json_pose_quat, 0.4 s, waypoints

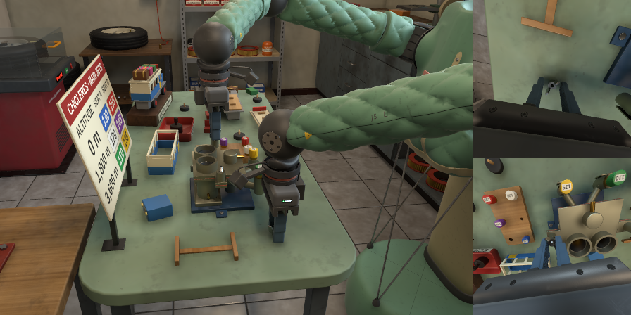R 807 181 124, 0 0 -100, -10 100 1, 15. L 702 422 15, 0 0 -100, 1 -100 0, 32. Base. Camera 854 1017 496, -10 -88 -46, -99 11 1
{"right": {"position": [0.807, 0.181, 0.124], "rotation": [0.001, 0.048, -0.999, -0.002], "gripper": 0.015}, "left": {"position": [0.702, 0.422, 0.015], "rotation": [0.002, -1.000, -0.007, -0.001], "gripper": 0.032}, "base": [0.000, 0.000, 0.000]}

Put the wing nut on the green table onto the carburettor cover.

{"right": {"position": [0.806, 0.180, 0.124], "rotation": [0.002, 0.050, -0.999, -0.001], "gripper": 0.000}, "left": {"rotation": [0.002, -1.000, -0.007, -0.002], "gripper": 0.003}}
